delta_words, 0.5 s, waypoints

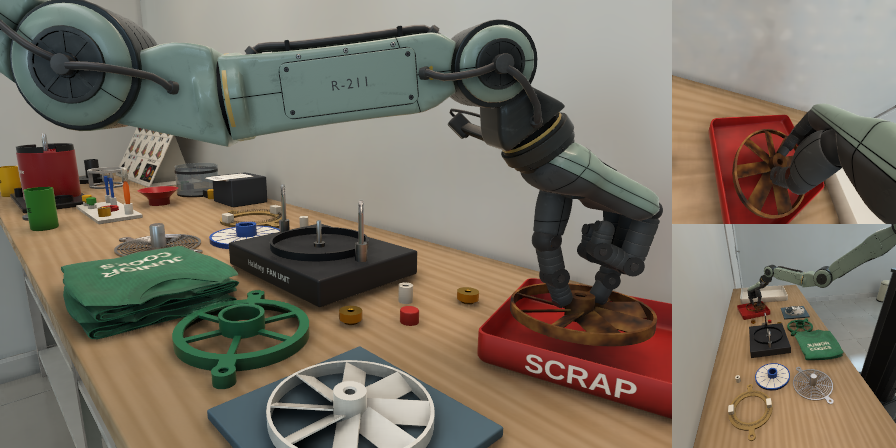R 261 195 482, 3 100 0, 100 -3 8, 11, tips 20 34 149, 21 75 151, 8 54 76, -13 51 67. Base. Camera 269, 0 24 97, 100 2 0

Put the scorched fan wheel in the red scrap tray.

R right 1 down 37 near 2 tipaway 1 tipleft 1 close 11t501511497i502488496m500500501r500500500 B500500500
